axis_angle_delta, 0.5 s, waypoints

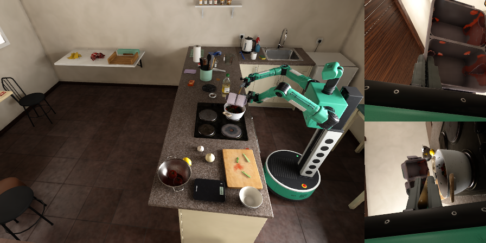R 721 -278 202, 51 85 -11, 0 -13 -99, 8. L 704 -25 259, 80 46 38, 11 50 -86, 2. Base. Camera 835 1632 1305, 21 -73 -65, -97 -25 -3

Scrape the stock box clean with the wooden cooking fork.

right position: -1.7 -2.3 -4.9; rotation: 0.98 -0.20 0.00 13.7; gripper: 0.0
left position: 0.0 0.0 0.0; rotation: 0.37 -0.67 0.64 0.1; gripper: 0.0
base: 0.0 0.0 0.0
